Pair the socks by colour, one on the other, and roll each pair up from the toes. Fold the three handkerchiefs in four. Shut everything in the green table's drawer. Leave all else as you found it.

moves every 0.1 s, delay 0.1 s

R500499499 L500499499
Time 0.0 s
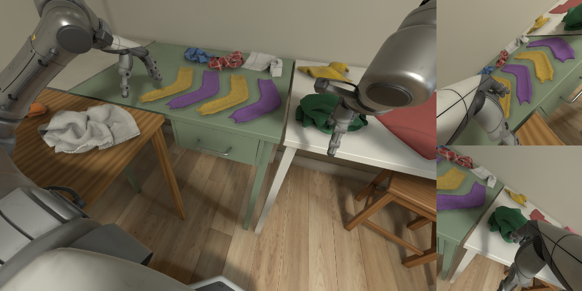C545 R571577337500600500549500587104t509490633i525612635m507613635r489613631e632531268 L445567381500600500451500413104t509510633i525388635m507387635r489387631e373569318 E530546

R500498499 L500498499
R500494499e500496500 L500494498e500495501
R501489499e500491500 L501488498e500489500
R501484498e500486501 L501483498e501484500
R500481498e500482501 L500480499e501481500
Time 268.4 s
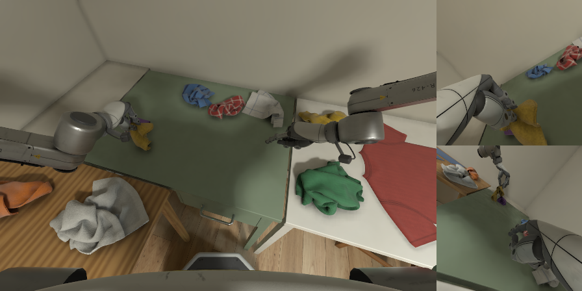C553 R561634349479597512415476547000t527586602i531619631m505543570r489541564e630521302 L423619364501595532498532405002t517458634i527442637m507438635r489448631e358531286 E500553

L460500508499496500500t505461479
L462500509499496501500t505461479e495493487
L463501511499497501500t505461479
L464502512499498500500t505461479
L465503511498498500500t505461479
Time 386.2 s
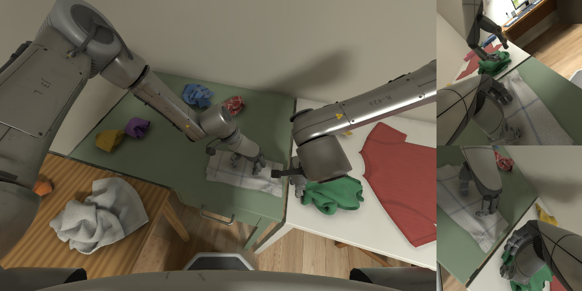C553 R561629312515594471518526595030t515528634i525574636m506574635r489575632e623529312 L525648337500600499404500527056t513485634i525413635m506413635r489413632e438539338 E500553

Lt500499499
R499499500
Lm500500501
R500499500 Lt500499500i500502500m500502500r500502500
R505497504501500501500 Lt501496500i500505500m500505500r500505500
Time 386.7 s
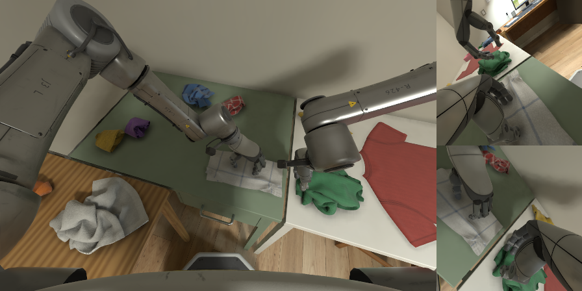C553 R562627314515594471518526595030t515528634i525574636m506574635r489575632e624527311 L525648337500600499404501527055t513484633i525413635m506413635r489413632e438539338 E500553

R511493510501500502500 Lr500505500
R516490514502500502500 Lt501496500i500505500m500505500r500506499
R519489516503499502500e520486473 Lt501496500i500504500m500505500r500506499
R521488519503499503500e520487469 Li500504500r500505500
R522487521503500504500e521488466 Lt500497500i500504500m500504500r500504500
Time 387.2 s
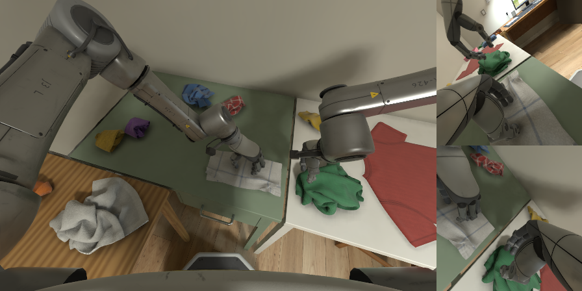C553 R570623321512596474517524596030t515528634i525574636m506574635r489575632e633521298 L524648337500600499404500527044t514479633i525419635m506420635r489422631e438539338 E500553

R524487522503500504500 Li500504500m500504500r500505500
R525486522503499503500 Lt500497500i500504500m500504500r500505500
R525486523504499503500 Lt500497500i500504500m500504500r500505500
R524486523504500504500 Li500504500m500504500r500505500
R524486522504500504500 Lt500497500i500504500m500504500r500505500
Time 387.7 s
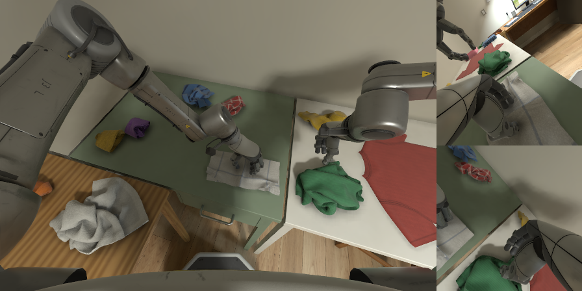C553 R583617333506598479514520597030t515528634i525574636m506574635r489575632e642517280 L524648337500600499404500527036t514476634i525423635m506425635r489429631e438539338 E500553

R523486521503500504500 Li500504500m500504500r500505500
R522487520503500503500 Lt500497500i500504500m500504500r500505500
R520489518503500503500 Lt501497500i500504500m500504500r500505500
R517491515503500502500 Lt501497500i500504500m500504500r500505500
R513492512502499502500 Lt501496500i500504500m500504500r500505500
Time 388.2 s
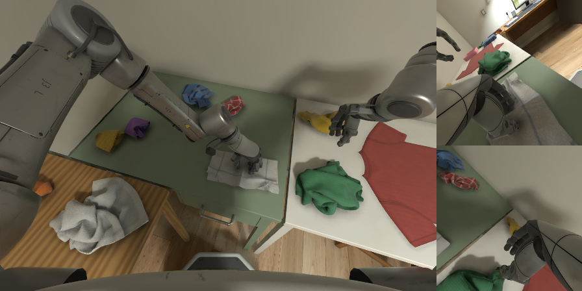C553 R594610345500599484513516598030t515528634i525574636m506574635r489575632e646517271 L524648337500600499404500527027t515472634i525427635m507431635r489437631e438539338 E500553

R507495507 Li500504500m500504500r500505500
Lt501496500i500504500m500504500r500505500
Lt501496500i500504500m500504500r500505500
Lt501496500i500504500m500504500r500505500
Lt501496500i500504500m500504500r500504500
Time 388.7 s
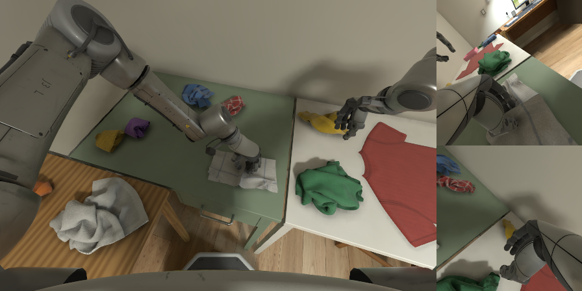C553 R597609347498599486512515598030t515528634i525574636m506574635r489575632e646517270 L524648337500600499404500527016t516468634i525433635m507437635r489445631e438539338 E500553

Lt501495500i500504500m500504500
Li500504500m500504500
Lt501495500i500504500m500505500
Lt501495500i500504500m500505500
Lt501494500i500504500m500505500
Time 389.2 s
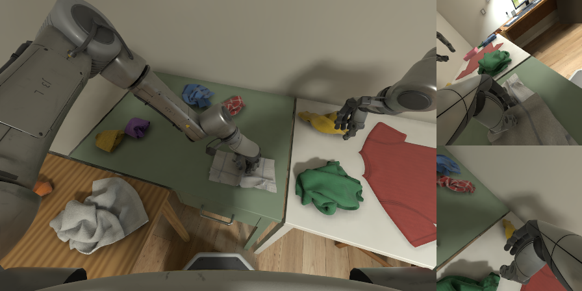C553 R597609347498599486512515598030t515528634i525574636m506574635r489575632e646517270 L524648337500600499404500527006t516463634i525439635m507443635r489448631e438538338 E500553

Lt501494500i500505500m500505500
L499502499t501493500i500505500
Lt500498500i499505500m500501500
L499499499t500498499i499506499
L499491499t502482495i498508497m499506498
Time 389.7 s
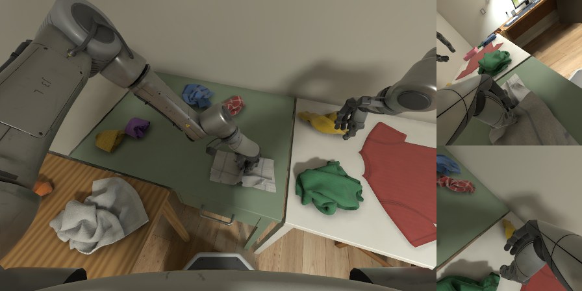C553 R597609347498599486512515598030t515528634i525574636m506574635r489575632e646517270 L524648337499600500404500527001t516462636i525444636m507446636r489448631e439538338 E500553

R499498499 L500482499t504468487i496514493m499510495
L501476498t506457478i495520489m498514492
L502474497t506458478
L505473497t506458478m497514492
L508472497t506458478
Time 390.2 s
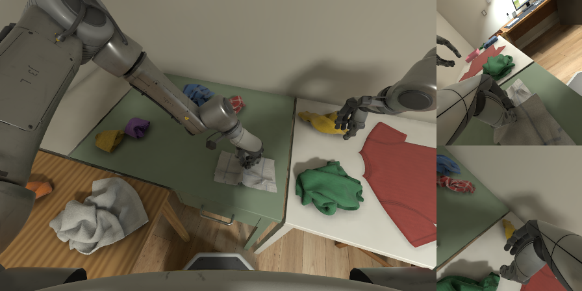C553 R597609347498599486512515598030t515528634i525574636m506574635r489575632e646517269 L525638336500600500404500526000t517459635i524444636m509446637r489448631e439527337 E500553

L510471496t506458478
L512471495t506459478
L514472494t506459478
L514474494t506459478
L514477495t506459478i495523488
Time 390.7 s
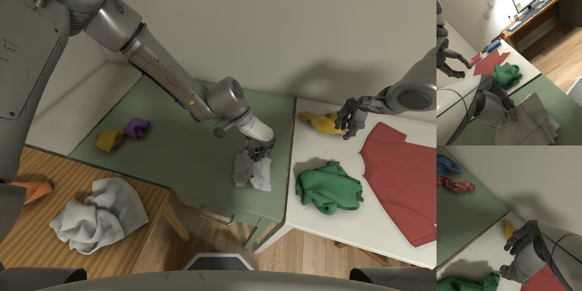C553 R597609347498599485512515598030t515528634i525574636m506574635r489575632e646517269 L532623334499600499404500526000t517458635i524444636m507446637r489448631e445514334 E500553

L513479495t506459478
L513480495500500499500t506459478
R499499499 L514482494t506459478i494522489
L515484494t506459478
L513487495t506459478
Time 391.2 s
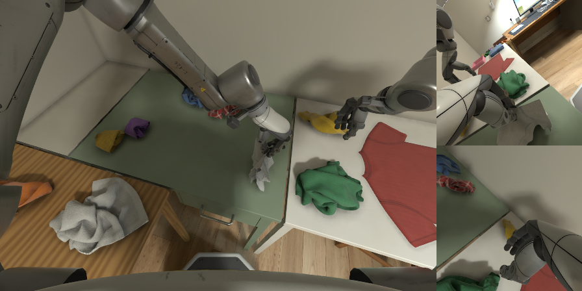C553 R597609347498599486512515598030t515528634i525574636m506574635r489575632e646517269 L540613332500600499404500527000t517458635i526445636m507445637r489448631e451506331 E500553

L506492497t506459479
Lt506459479
Lt506459478
Lt506459478m498516491
Lt506459478
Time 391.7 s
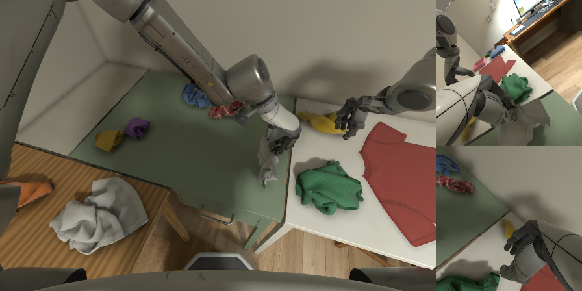C553 R597609347498599485512515598030t515528634i525574636m506574635r489575632e646517269 L542610331500600499404500526000t517457635i525444636m507445637r489448631e452505330 E500553

Lt506459478
Lt506459478
Lt506459478
L499499499t506459478
Lt506459478
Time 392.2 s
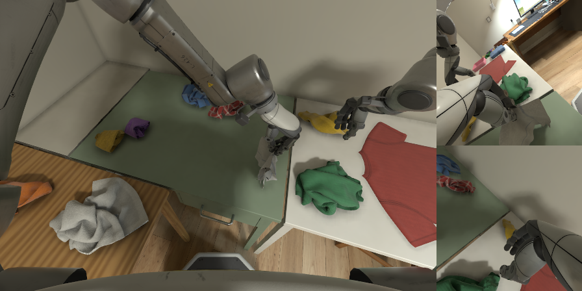C553 R597609347498599486512515598030t515528634i525574636m506574635r489575632e646517269 L542610331500600499404500527000t517457635i525444636m506446637r489448631e452505330 E500553

Lt506459478
Lt506459478
Lt506459478
Lt506459478
Lt506459478
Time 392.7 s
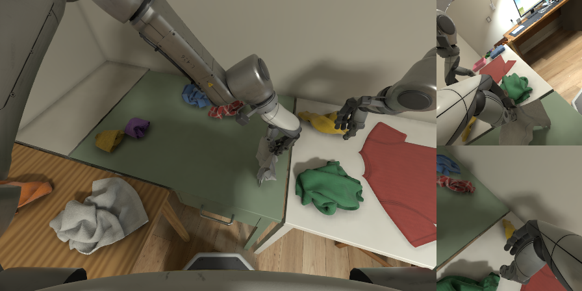C553 R597609347498599486512515598030t515528634i525574636m506574635r489575632e646517269 L542610331500600499404500527000t517457635i525444636m506446637r489448631e452505330 E500553

Lt506459478
Lt506459478
Lt506459478
Lt506459478
Lt506459478
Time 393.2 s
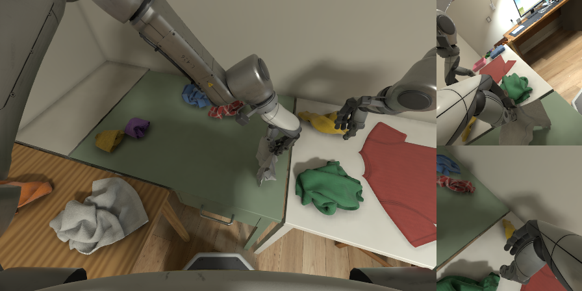C553 R597609347498599486512515598030t515528634i525574636m506574635r489575632e646517269 L542610331500600499404500527000t517457635i525444636m506446637r489448631e452505330 E500553

Lt506459478
Lt506459478
Lt506459478
Lt506459478
L506500496t506459478
L517501492500500499500t506459478
L522503489t506459478
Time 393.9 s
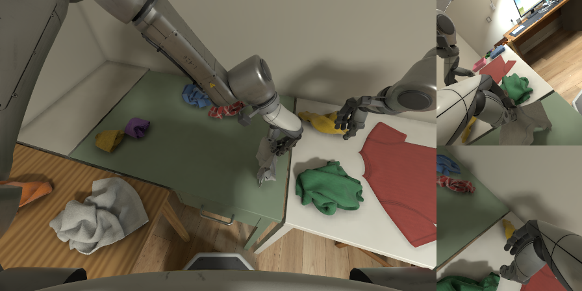C553 R597609347498599486512515598030t515528634i525574636m506574635r489575632e646517269 L546611330501600499404501527000t517457635i525444636m506446637r489448631e455506330 E500553

L520505490500500498500t506459478
L515506493t506459478
L508508495500500498500t506459478
L502510497499500497500t506459478
L498512499499500494500t506459478
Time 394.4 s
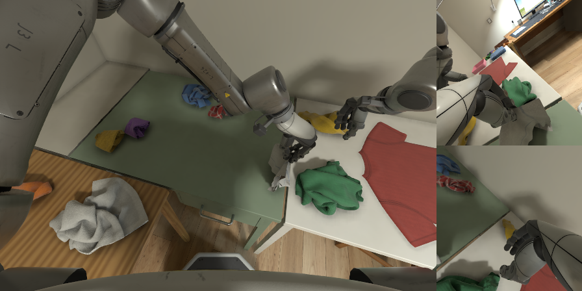C553 R597609347498599486512515598030t515528634i525574636m506574635r489575632e646517270 L553615327503600498404504527000t517457635i525444636m506446637r489448631e459512332 E500553

L495514500498500493500t506459478
L492516501498500493500t506459478
L490516502498500492500t506459478
L487515502498500492500t506459478
L484514503498500492500t506459478
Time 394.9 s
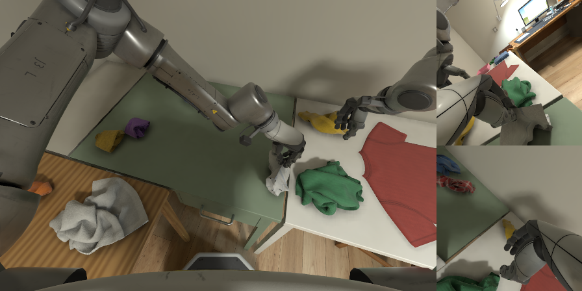C553 R597609347498599486512515598030t515528634i525574636m506574635r489575632e646517269 L550623328517598495405518526000t517457635i525444636m506446637r489448631e445531337 E500553

L481513504498500493500t506459478
L479512505498500493500t506459478
L478512505498500492500t506459478
L478513505498500492500t506459478
L479514505498500492500t506459478
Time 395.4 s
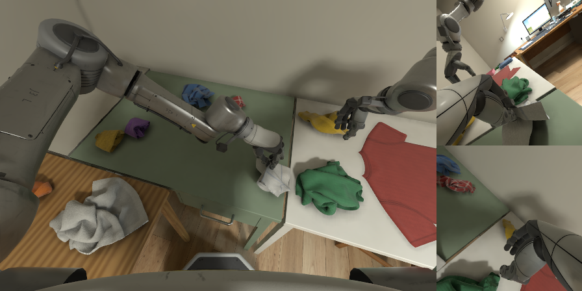C553 R597609347498599486512515598030t515528634i525574636m506574635r489575632e646517269 L540630330530595491408531525000t517457635i525444636m506446637r489448631e426550337 E500553

L479514505498500492500t506459478
L479514506498500492500t506459478
L479513505498500493500t506459478
L481513504498500493500t506459478
L483512504498500493500t506459478
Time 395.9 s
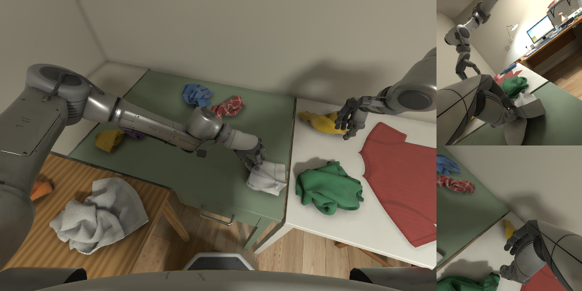C553 R597609347498599486512515598030t515528634i525574636m506574635r489575632e646517269 L530638334543589488414545524000t517457635i525444636m506446637r489448631e411567331 E500553

L484512504498500494500t506459478
L485510504499500495500t506459478
L486510503499500496500t506459478
L488510502499500496500t506459478
L489509502499500495500t506459478e493519490
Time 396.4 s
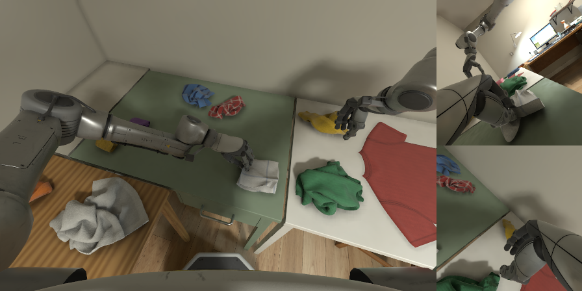C553 R598609347498599486512515598030t515528634i525574636m506574635r489575632e646517269 L523643336551585486418553522000t517457635i525444636m506446637r489448631e405576325 E500553

L491507502499500496500t506459478e495515492
Lt506459478e499507497
Lt506459478
Lt506459478
Lt506459478
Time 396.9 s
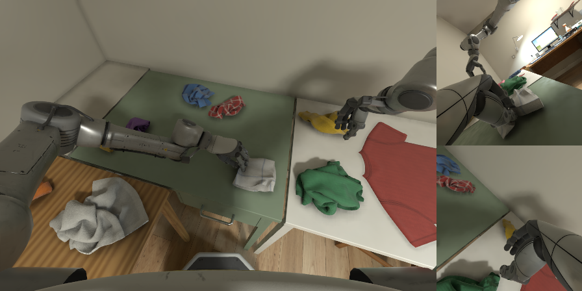C553 R598609347498599486512515598030t515528634i525574636m506574635r489575632e646517269 L521645336554583485420556522000t517457635i525444636m506446637r489448631e403580323 E500553

Lt504465482i496519491m500511493r500498500
Lt501485493i498503497m501498497r500489501
Lt498508499i501485501m500485499r500483501
Lt497516500i502484500r500482500
L499498499t497519501i501484499m499483500r500489499
L499497499t498510500i500494499m500492500r500494499
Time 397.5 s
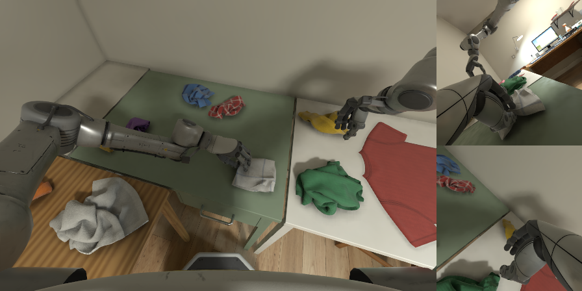C553 R598609347498599486512515598030t515528634i525574636m506574635r489575632e646517269 L521645336554583485420556522020t516467634i525429636m507432635r489430632e403580323 E500553

L498497499
L497496500
L495495500i500501500
L494495500
L493494501t500499500
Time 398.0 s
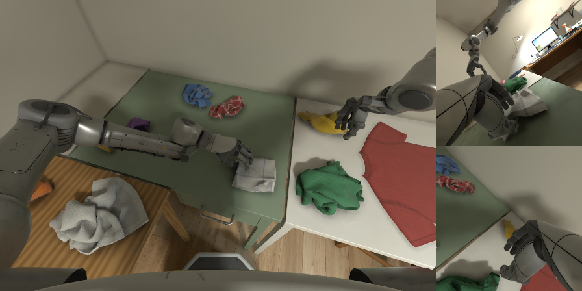C553 R598609347498599486512515598030t515528634i525574636m506574635r489575632e646517269 L520643337554583485420556522031t515473634i525426635m507426635r489426631e402578323 E500553

L493492501
L493489502500498502500
L493486504501495505500
L492483507502493507500
L492483508502492508500
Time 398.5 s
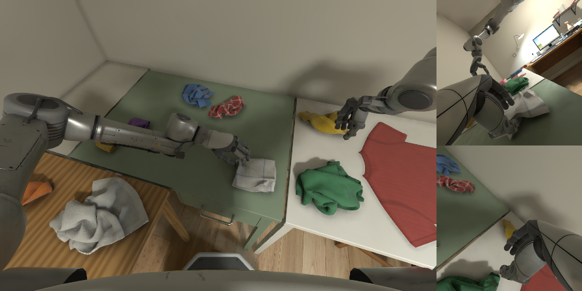C553 R598609347498599485512515598030t515528634i525574636m506574635r489575632e647517269 L516638339550586488416552518030t515472634i525426635m507426635r489426631e398570324 E500553

L491484510501492508500
L491484511501492507500
L490484513501490507500
L490484514500487508500
L489485515499486508500
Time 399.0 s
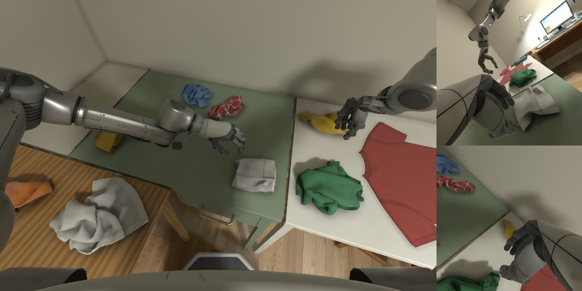C553 R598609347498599485512515598030t515528634i525574636m506574635r489575632e647517269 L511630345539592497408539504030t515472634i525426635m507426635r489426631e394556325 E500553

L488485517499485507500
L486486520499485507500
L486486521498485507500
L486486523498485508500
L485486525499485508500
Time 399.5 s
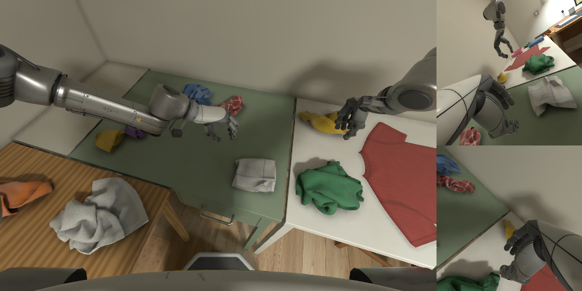C553 R598609347498599486512515598030t515528634i525574636m506574635r489575632e647517269 L504623356526597503406526477030t515472634i525426635m507426635r489426631e395540326 E500553

L484486527499484508500
L483486528499484508500
L487489521500489506500
L494495510
hold
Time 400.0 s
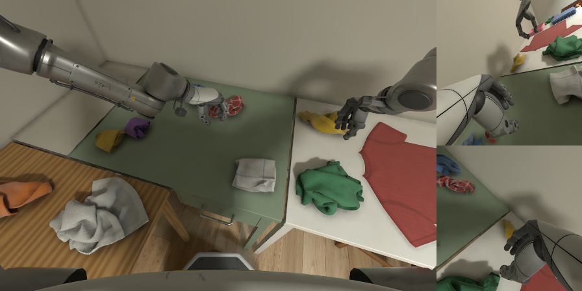C553 R598609347498599486512515598030t515528634i525574636m506574635r489575632e646517269 L497618370513599506412514454030t515472634i525426635m507426635r489426631e399526326 E500553

hold
hold
hold
L499499498500499500500
L499499498
hold
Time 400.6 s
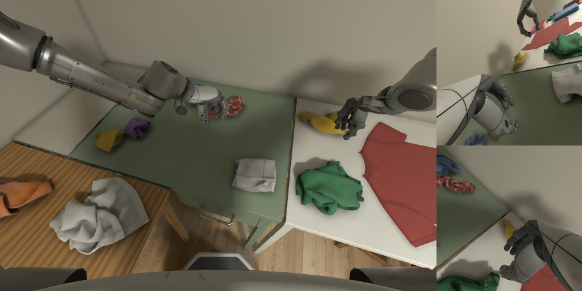C553 R598609347498599486512515598030t515528634i525574636m506574635r489575632e647517269 L497618370512599506413514454030t515472634i525426635m507426635r489426631e399526326 E500553

L499500499
hold
hold
R490501507501499500500t500497500i500502500m500502500r500502500 L495499507500495500500t499503500i500497500m500497500r500497500
R481503515502497500500r500503500 L491499515499490501500
